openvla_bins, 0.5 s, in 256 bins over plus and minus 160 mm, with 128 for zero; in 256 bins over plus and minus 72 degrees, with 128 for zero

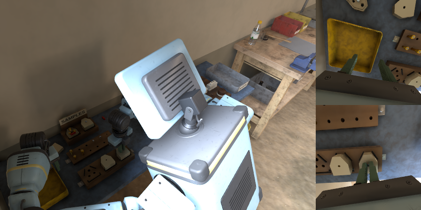R -176 212 1079, -7 73 68, 63 -50 60, 8. L -454 284 933, -7 73 68, 74 -42 53, 62. Base. Camera 973, 7 -73 -68

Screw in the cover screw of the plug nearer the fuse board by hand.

128 128 128 120 204 199 0 128 128 128 128 128 128 144 128 128 128
